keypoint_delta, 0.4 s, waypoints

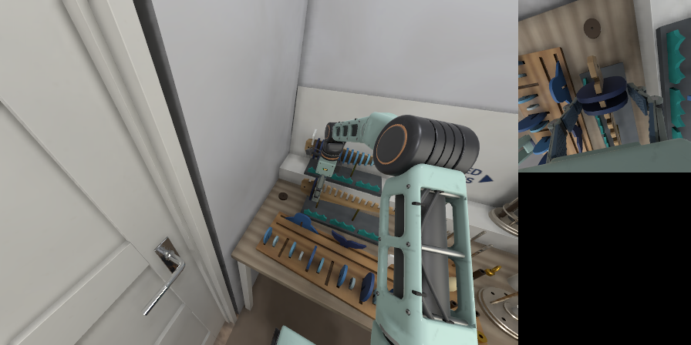R 261 569 555, -1 100 1, 45 0 89, 98. Base. Camera 699, 0 64 76, 100 0 0

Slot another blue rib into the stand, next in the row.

R502440486502499498503500498 B500500500
